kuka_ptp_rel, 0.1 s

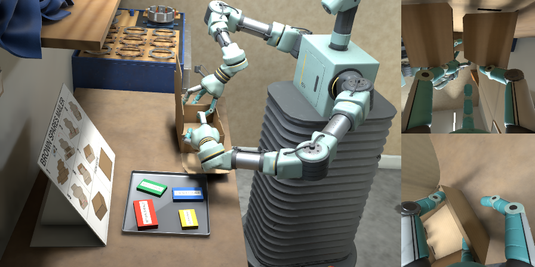R joints 105 26 -109 126 -152 98 61, 507 -89 907, 60 -3 -80, -78 -25 -57, 69, tips 0 -55 146, 30 18 145, -34 15 146. L joints 76 47 -86 78 -34 74 6, 536 120 953, -6 -99 -14, 86 2 -52, 49, tips 0 33 146, 28 -18 146, -28 -16 147. Torso joints 272. Base. Camera 922 1489 1787, -24 -82 -52, -97 23 8

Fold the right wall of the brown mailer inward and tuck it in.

R: GRIP(53.2)
L: PTP_REL {A1 0.49, A2 0.18, A3 0.04, A4 0.37, A5 0.00, A6 -0.08, A7 0.68}
L: GRIP(58.2)
